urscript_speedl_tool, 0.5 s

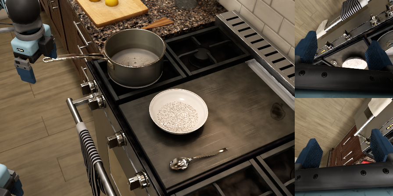R -253 581 260, 0 100 0, 33 0 94, 94. L -274 619 687, 0 100 -1, 35 1 94, 94. Camera 922, 1 73 68, 100 -2 0

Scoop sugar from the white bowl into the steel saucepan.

speedl(in_tool([0.000, 0.000, 0.000, 0.00, 0.00, 0.00]), a=5) # right
rq_move(0) # right
speedl(in_tool([-0.039, 0.020, 0.020, 0.08, -0.02, 0.22]), a=5) # left
rq_move(0) # left
